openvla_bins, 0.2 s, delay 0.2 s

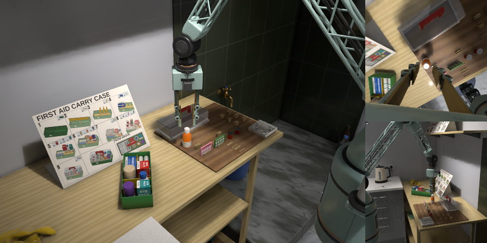R 18 -5 1344, 0 85 53, 100 -3 5, 47. Camera 847, 0 -85 -52

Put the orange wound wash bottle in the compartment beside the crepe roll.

128 138 134 128 128 128 68
